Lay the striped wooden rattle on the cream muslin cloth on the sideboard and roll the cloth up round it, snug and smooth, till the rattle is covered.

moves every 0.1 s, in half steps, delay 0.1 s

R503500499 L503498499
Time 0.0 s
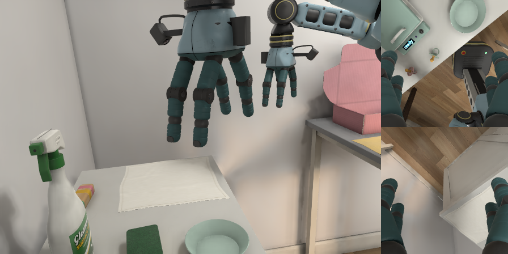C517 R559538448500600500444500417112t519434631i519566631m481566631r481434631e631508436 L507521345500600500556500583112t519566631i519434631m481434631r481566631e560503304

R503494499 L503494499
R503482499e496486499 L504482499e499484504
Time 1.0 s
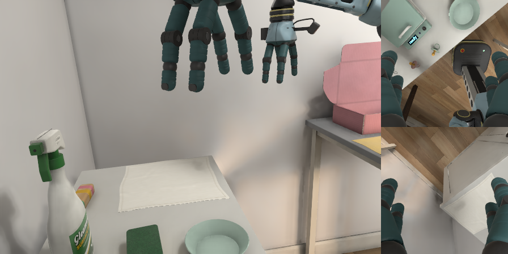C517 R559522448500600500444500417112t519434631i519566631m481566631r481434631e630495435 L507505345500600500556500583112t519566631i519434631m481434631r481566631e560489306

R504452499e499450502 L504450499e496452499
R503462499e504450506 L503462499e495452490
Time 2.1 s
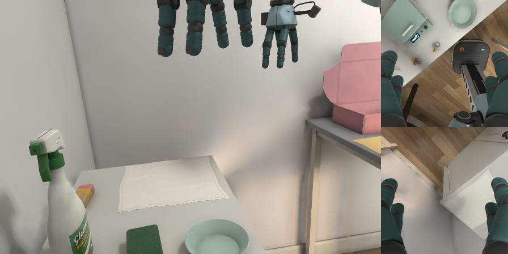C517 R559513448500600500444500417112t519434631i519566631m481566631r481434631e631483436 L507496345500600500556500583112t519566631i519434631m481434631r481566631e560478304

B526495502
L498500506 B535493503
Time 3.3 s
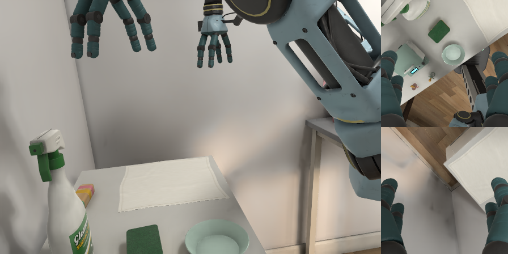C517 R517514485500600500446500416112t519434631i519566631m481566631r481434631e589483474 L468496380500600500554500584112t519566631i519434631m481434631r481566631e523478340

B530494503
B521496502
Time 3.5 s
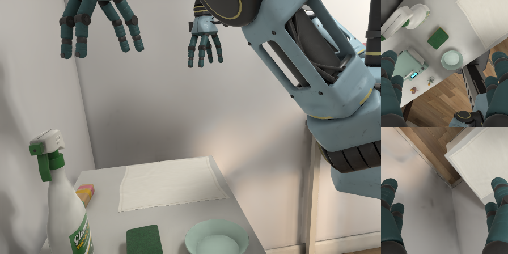C517 R510514490500600500447500415112t519434631i519566631m481566631r481434631e583483480 L462496385500600500553500585112t519566631i519434631m481434631r481566631e517478345

B512498501
hold
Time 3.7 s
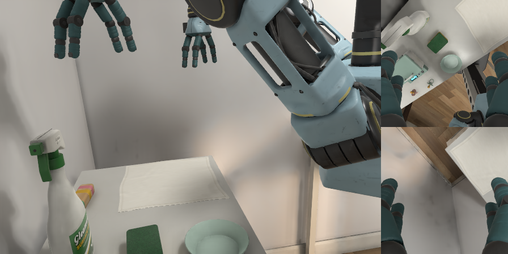C517 R506514493500600500447500415112t519434631i519566631m481566631r481434631e579483483 L458496388500600500553500585112t519566631i519434631m481434631r481566631e514478348

hold
hold
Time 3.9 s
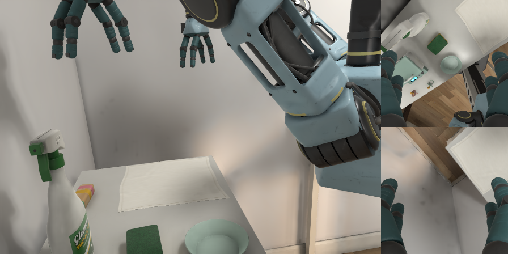C517 R505514494500600500447500415112t519434631i519566631m481566631r481434631e578483484 L457496389500600500553500585112t519566631i519434631m481434631r481566631e513478349

hold
hold
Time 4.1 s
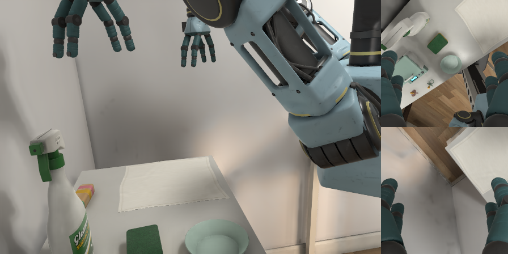C517 R506513493500600500447500415112t519434631i519566631m481566631r481434631e578483484 L458496388500600500553500585112t519566631i519434631m481434631r481566631e513478349

hold
hold
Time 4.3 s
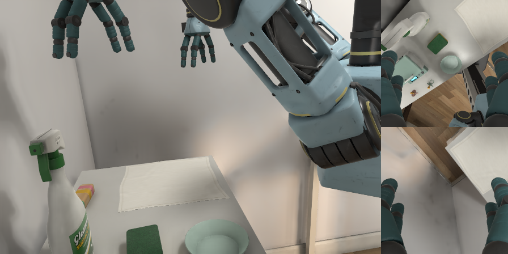C517 R506514493500600500447500415112t519434631i519566631m481566631r481434631e578483484 L458496388500600500553500585112t519566631i519434631m481434631r481566631e513478350

hold
hold
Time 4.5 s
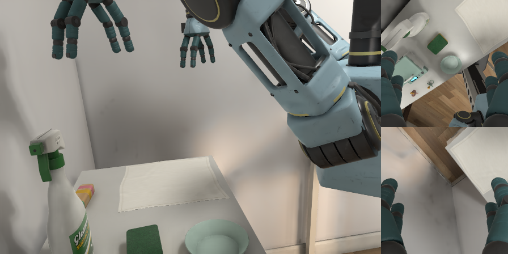C517 R506514493500600500447500415112t519434631i519566631m481566631r481434631e578483484 L457496388500600500553500585112t519566631i519434631m481434631r481566631e513478349

hold
hold
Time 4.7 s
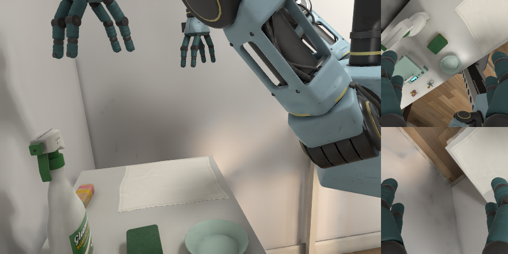C517 R506513493500600500447500415112t519434631i519566631m481566631r481434631e578483484 L458496388500600500553500585112t519566631i519434631m481434631r481566631e513478349

R503518499500508500500t500511500i500490500m500490500r500510500 L490518511502474501500t500489500i500511500m500511500r500489500e485512499
R504538495500516500500t500512500i500488500m500488500r500512500e509506524 L480536523505448504500t500488500i500512500m500512500r500488500e473522493
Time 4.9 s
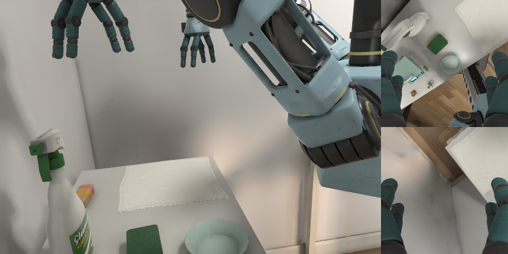C517 R506514493500600500447500415112t519434631i519566631m481566631r481434631e578483484 L458496388500600500553500585112t519566631i519434631m481434631r481566631e513478349

R501560492500524500500t500511500i500489500m500489500r500511500e512514538 L468554533507428504500t500489500i500511500m500511500r500489500e463532492
R499572491500530500500t500511499i500490499m500490499r500510499e510524546 L462560538509420505500t500489500i500511500m500511500r500489500e461538491
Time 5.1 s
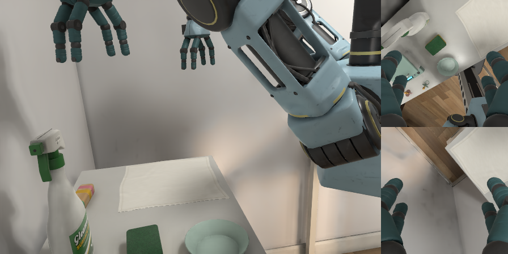C517 R506516493500600500444500417099t519443632i519558632m481558632r481442632e579483485 L456499390500600501542499591099t519557632i519442632m481442632r481558632e511480349

R499580491500534500500t500511500i500490500m500490500r500510500e507528547 L461562540509418505500t500489500i500511500m500511500r500489500e461538495
R501586490499536502500t500511500i500489500m500489500r500511500e505532546 L464564538510416508500t500489500i500511500m500511500r500489500e469530498
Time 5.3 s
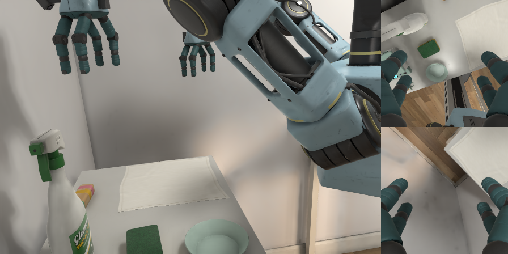C517 R505522492501600501437501422087t519449631i519552631m481552631r481448631e580485489 L452504393498600503519498598088t519551631i519447631m481447631r481553631e507483348

R501588490499536502500t500512500i500489500m500489500r500511500 L464568538510416508500t500490500i500511500m500511500r500489500e475530500
R502590488499538502500t500511500i500489500m500489500r500511500e499532534 L464576538508416507500t500497500i500504500m500504500r500496500e475530504
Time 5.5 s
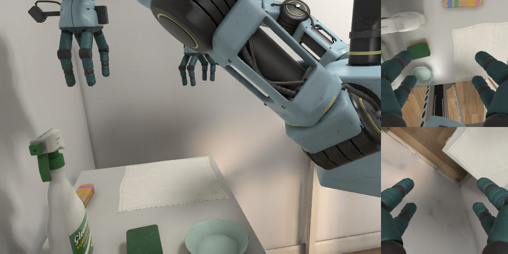C517 R505530491501600501429501430073t519456631i519546631m481546631r481454631e581487493 L449510397495600504494495600073t519544631i519454631m481454631r481546631e504486348

R499590489500538500500t500512500i500489500m500489500r500511500e494534530 L464584538509416505500t500487498i500519498m500519498r500481498e471534505
R498592489498538499500t500512500i500489500m500489500r500511500e492532525 L462592538509416505500t500497499i500505499m500505499r500495499e468538506
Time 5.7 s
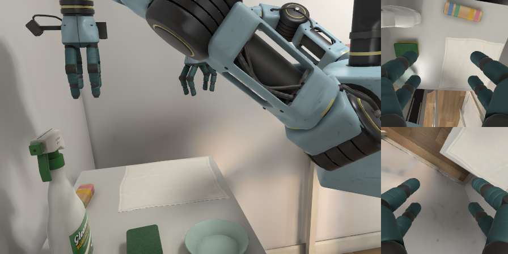C517 R505538490500600501421500438059t519464631i519540631m481540631r481460631e581490496 L445517400492600505469492595064t519539631i519459632m481459632r481541632e502488348

R498590489499538502500t500512500i500488500m500488500r500512500 L461602540510416508500t500486498i500521496m500521496r500479496e466544507
R500590487499538502500t500506500i500488500m500488500r500512500 L462608538510416508500t500504500i500495500m500495500r500505500e468544514
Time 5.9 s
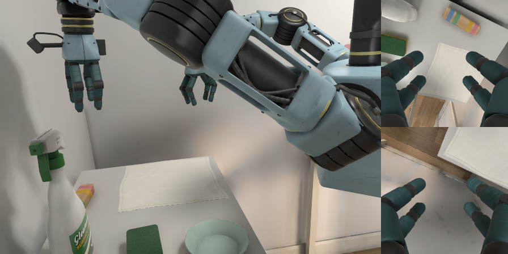C517 R504546489500600500415501448046t519471631i519533632m481533632r481467632e581493498 L442525404489599505446490584049t519533630i519468631m481468631r481532631e500491348

R502590488500538500500t500505500i500494500m500494500r500506500e486534516 L464616538510416508500t500505501e468550521
R501590490500538500500i500494500m500494500r500506500e483538518 L464620538509416505500e468548531
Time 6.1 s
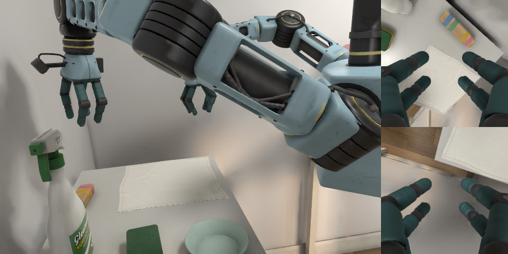C517 R504554488500600500409500458033t519477631i519526632m481526632r481474632e580494499 L438534407486599505427487567040t519529630i519473630m481473630r481527630e497495349

R499586489500536500500t500504499i500495499m500495499r500505499e483536513 L463626540509416505500e471548541
R499580491499532502500t500508497i500487496m500487496r500513496e483528507 L464622538509418505500t500501500e471554547
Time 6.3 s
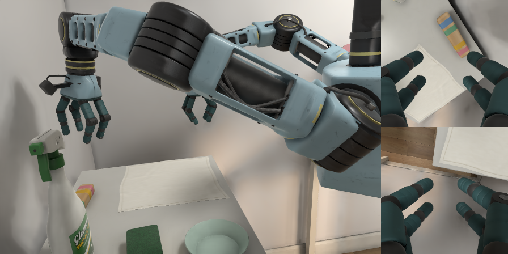C517 R504562487500600501405501469028t519479631i519523632m481523632r481477632e579497501 L434545410483599503413484546055t519536631i519465631m481465631r481535631e494499351

R501568492499528502500t500501500i500498500m500498500r500502500e485522501 L469608534508428507500e476554545
R501554492499522502500t500498501 L476586526506442506500e481546542
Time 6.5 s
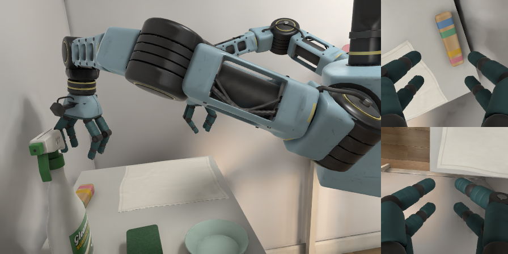C517 R503570487500600501402501479019t519483630i519518630m481518630r481482630e577500502 L431556414482598501404482522057t519536631i519463631m481463631r481537631e492504355

R502534494500514500500 L486554516505464504500e490528530
hold
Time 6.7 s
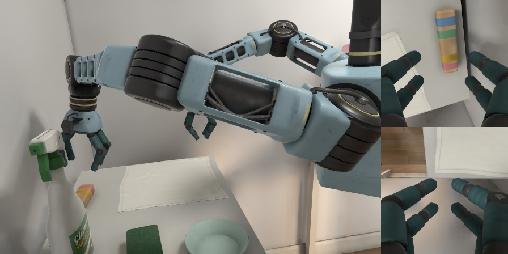C517 R503575486500600500401500487019t519482631i519517631m481517631r481483631e576501502 L428564417480598500402480503057t519537631i519463631m481463631r481537631e490508359

Rt500499500i500501500m500501500r500499500
hold
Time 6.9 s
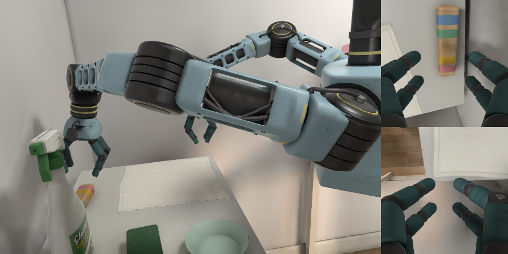C517 R503577486500600500401500489022t519481631i519519631m481519631r481481631e576502502 L427567418480598499402480496057t519537631i519463631m481463631r481537631e490509360

hold
hold
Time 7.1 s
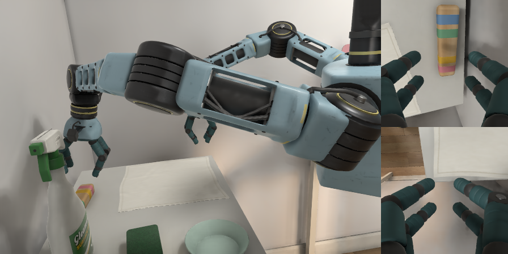C517 R503577485500600500401500489023t519481631i519519631m481519631r481481631e576502502 L427567418479598500402479495057t519537631i519463631m481463631r481537631e490509360

L503500499
hold
R504498499
L503498499
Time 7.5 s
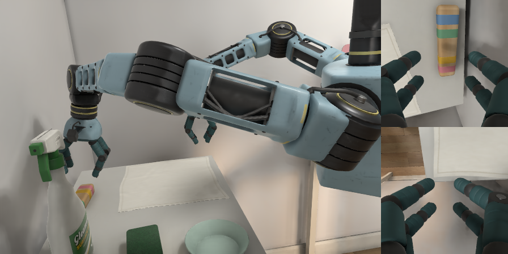C517 R503577486500600500401500489023t519480631i519519631m481519631r481481631e576502502 L427568418479598500402479496057t519537631i519463631m481463631r481537631e490509360

hold
hold
L496518499
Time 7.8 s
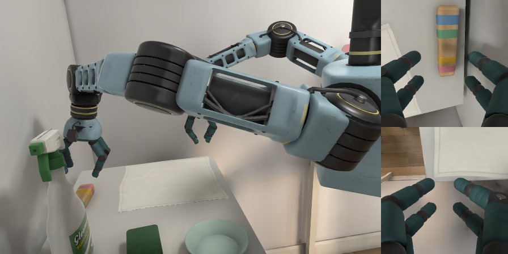C517 R503577486500600500401500489023t519480631i519519631m481519631r481481631e576502502 L427568418479598500402479496057t519537631i519463631m481463631r481537631e490509360

L490540499
L482562498500498500500
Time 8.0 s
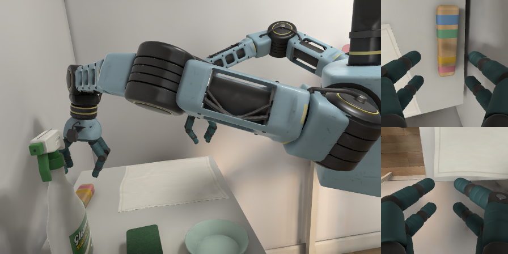C517 R504577486500600500401500489023t519480631i519519631m481519631r481481631e576502502 L427568418479598500402479496057t519537631i519463631m481463631r481537631e489510360

L479572499
L482570498
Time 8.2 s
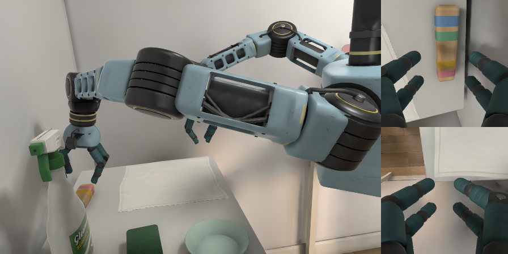C517 R504577486500600500401500489023t519480631i519519631m481519631r481481631e576502502 L425573418480598499402480495057t519537631i519463631m481463631r481537631e489512362

L486562497499500502500
L491552497
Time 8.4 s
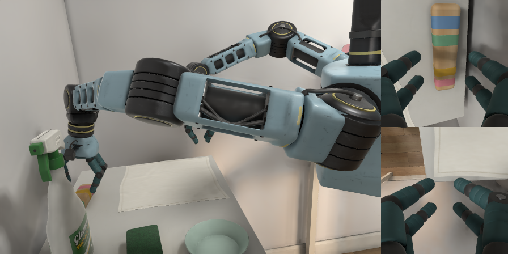C517 R503577486500600500401500489023t519480631i519519631m481519631r481481631e576502502 L423580417480598499402480495057t519537631i519463631m481463631r481537631e488516363

L494544498
L496528499
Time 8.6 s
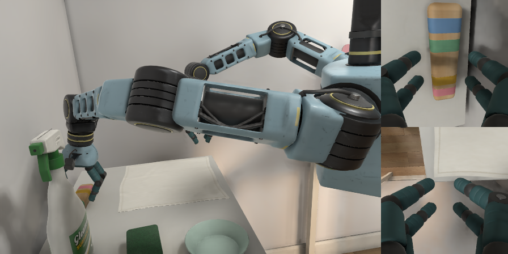C517 R503577486500600500401500489023t519480631i519519631m481519631r481481631e576501502 L422585417480598499402480495057t519537631i519463631m481463631r481537631e487518364

hold
hold
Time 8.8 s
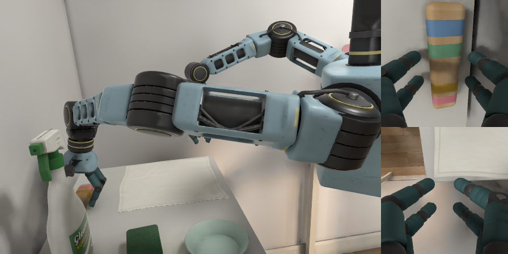C517 R503577486500600500401500489023t519480631i519519631m481519631r481481631e576501502 L421588417479598499402479495057t519537631i519463631m481463631r481537631e487520365

hold
hold
hold
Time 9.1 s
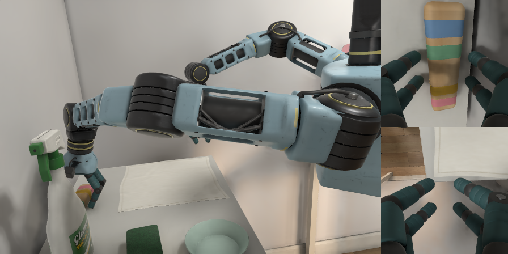C517 R504577486500600500401500489023t519480631i519519631m481519631r481481631e576501502 L421589417479598499402479495057t519537631i519463631m481463631r481537631e487521365

L504496499
L506496500
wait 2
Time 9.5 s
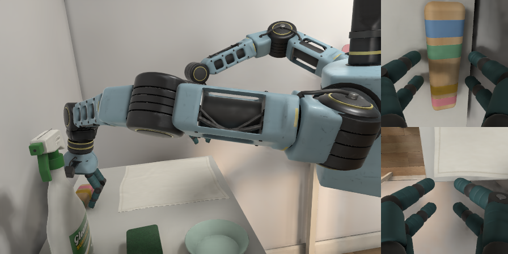C517 R503577486500600500401500489023t519480631i519519631m481519631r481481631e576502502 L421589417479598499402479495057t519537631i519463631m481463631r481537631e487520365

hold
Lt500494500i500506500m500506500r500494500
Lt500488500i500512500m500512500r500488500
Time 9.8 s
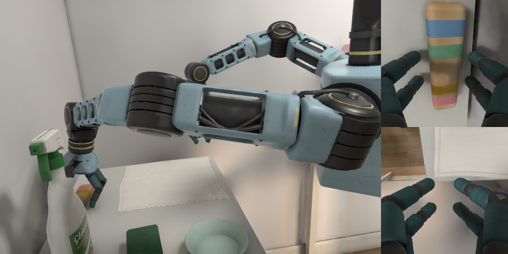C517 R503577486500600500401500489023t519480631i519519631m481519631r481481631e576502502 L422589417479598499402479495057t519537631i519463631m481463631r481537631e487520365

Lt500488500i500512500m500512500r500488500
Lt500490500i500512500m500511500r500488500
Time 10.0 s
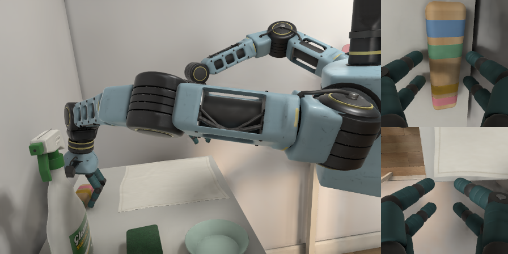C517 R503577486500600500401500489023t519480631i519519631m481519631r481481631e576502502 L422589417479598499402479495047t519531631i519468631m481468631r481532631e487520365

Lt500498499i500503499m500503499r500497499
Lt500494498i500511497m500510497r500490497
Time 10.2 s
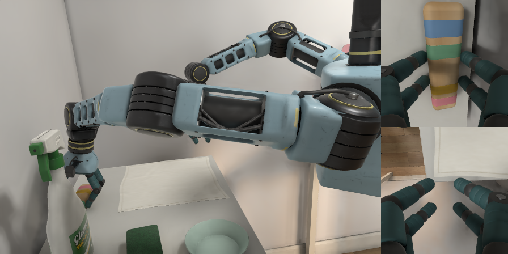C517 R503577486500600500401500489023t519480631i519519631m481519631r481481631e576501502 L422588417479598499402479495038t519526632i519473631m481473631r481527631e487520365

Lt500489496i500518494m500518494r500483494
hold
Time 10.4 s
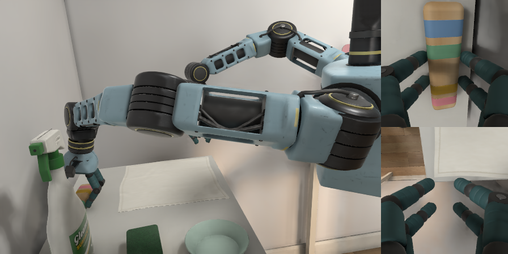C517 R504577486500600500401500489023t519480631i519519631m481519631r481481631e576502502 L422589417479598499402479495037t519526631i519473631m481473631r481526631e487520365

Li500518495
hold
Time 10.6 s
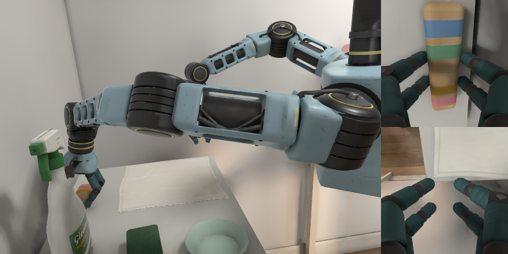C517 R503577486500600500401500489023t519480631i519519631m481519631r481481631e576502502 L422589417479598499402479495036t519525630i519473631m481474631r481525630e487520365

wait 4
L503494499
L503474499
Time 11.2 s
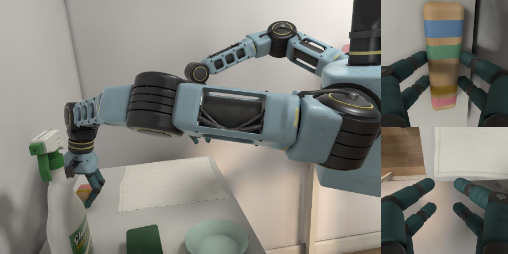C517 R503577486500600500401500489023t519480631i519519631m481519631r481481631e576501502 L422589417479598499402479495035t519525630i519473631m481474631r481525630e487520365

L506450500
L524430510
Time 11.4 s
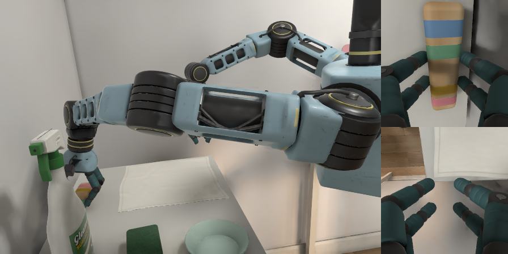C517 R503577486500600500401500489023t519480631i519519631m481519631r481481631e576502502 L421587417479598499402479495035t519525630i519473631m481474631r481525630e487520364

L547426524500498500500
L574444542
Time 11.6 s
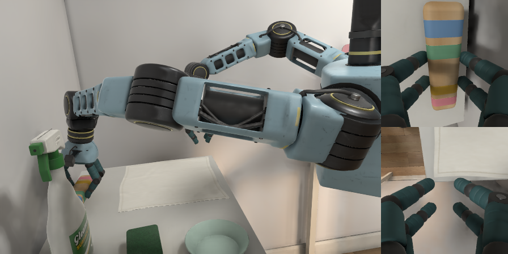C517 R503577485500600500401500489023t519480631i519519631m481519631r481481631e576501502 L423580418479598499402479495035t519525630i519473631m481474631r481525630e488517364

L598468554500496500500
L613490564500496500500e513464511
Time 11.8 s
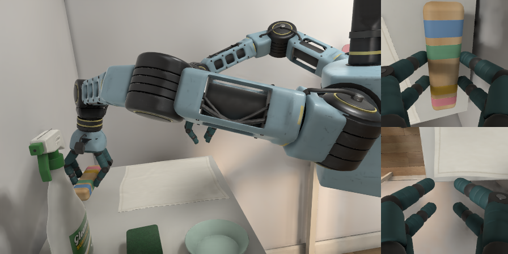C517 R504577485500600500401500489023t519480631i519519631m481519631r481481631e576501502 L430576422479598499402479494035t519525630i519473631m481474631r481525630e489513363

L619498566501496498500
L620502568501496498500
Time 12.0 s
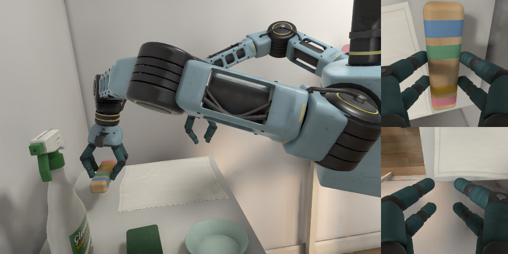C517 R503577486500600500401500489023t519480631i519519631m481519631r481481631e576502502 L440575427478598499403478493035t519525630i519473631m481474631r481525630e490510362

L620500568501496498500
L620502568499496497500
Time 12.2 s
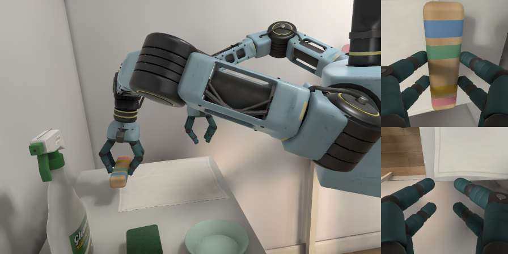C517 R504577486500600500401500489023t519480631i519519631m481519631r481481631e576502502 L450575433479598498403479492035t519525630i519473631m481474631r481525630e491507364

L615504565499496497500
L603520556501496498500
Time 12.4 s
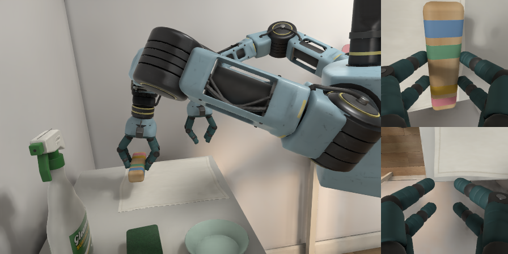C517 R504577486500600500401500489023t519480631i519519631m481519631r481481631e576502502 L460575439479598498403479490035t519525630i519473631m481474631r481525630e492505367

L586536546
L554552527501498498500
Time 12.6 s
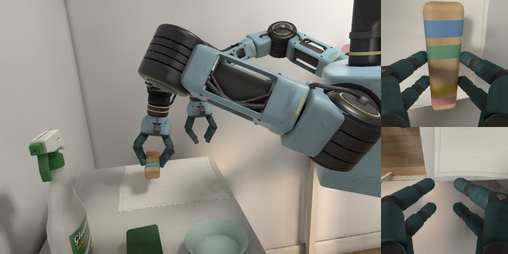C517 R504577486500600500401500489023t519480631i519519631m481519631r481481631e576502502 L469577444479598497403479489035t519525630i519473631m481474631r481525630e494504371

L527556513
L508550503
